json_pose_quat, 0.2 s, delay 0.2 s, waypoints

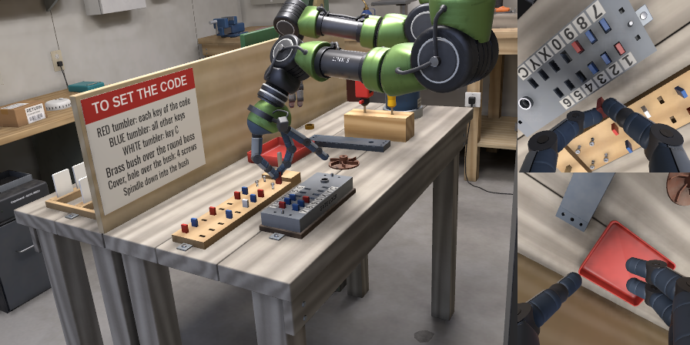R 465 -380 151, 0 0 -100, -29 96 0, 45, tips 0 -31 145, 12 30 146, -12 30 146. L 434 50 97, -8 3 -100, 88 47 -5, 45, tips 0 7 145, 12 -103 128, -12 -7 144. Base. Camera 197 1098 490, 24 -91 -34, -97 -22 -10
{"right": {"position": [0.465, -0.380, 0.151], "rotation": [0.000, -0.146, 0.989, 0.000], "gripper": 0.045, "thumb": [0.000, -0.031, 0.145], "index": [0.012, 0.030, 0.146], "middle": [-0.012, 0.030, 0.146]}, "left": {"position": [0.434, 0.050, 0.097], "rotation": [0.040, -0.515, -0.856, 0.006], "gripper": 0.045, "thumb": [0.000, 0.007, 0.145], "index": [0.012, -0.103, 0.128], "middle": [-0.012, -0.007, 0.144]}, "base": [0.000, 0.000, 0.000]}

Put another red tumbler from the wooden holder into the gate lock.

{"right": {"rotation": [0.004, -0.147, 0.989, 0.000], "thumb": [0.000, -0.032, 0.145], "index": [0.012, 0.031, 0.146], "middle": [-0.012, 0.031, 0.146]}, "left": {"position": [0.395, 0.054, 0.079], "rotation": [0.042, -0.515, -0.856, 0.008], "gripper": 0.031, "thumb": [0.000, 0.002, 0.144], "middle": [-0.012, -0.001, 0.142]}}
